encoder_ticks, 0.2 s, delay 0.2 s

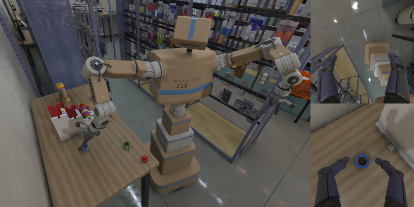R joints -21 111 -17 108 -70 -19 -46, 169 -690 56, -20 -54 -82, -94 34 0, 64, tips 0 -41 146, 0 40 146. L joints 130 21 -125 76 -81 39 -133, 454 280 235, 0 0 -100, 0 -100 0, 126, tips 0 75 146, 0 -74 147. Torso joints 496. Base. Camera 830 -544 772, -74 31 -60, 35 93 5
1807,3306,1860,3276,1247,1829,1530,64,0,-41,146,0,40,146,3528,2290,620,2914,1125,2493,529,126,0,75,146,0,-74,147,496,0,0,2048

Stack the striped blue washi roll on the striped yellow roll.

1724,3274,1920,3247,1259,1801,1523,53,0,-35,146,0,35,146,3528,2290,620,2914,1125,2493,529,126,0,75,146,0,-74,147,496,0,0,2048
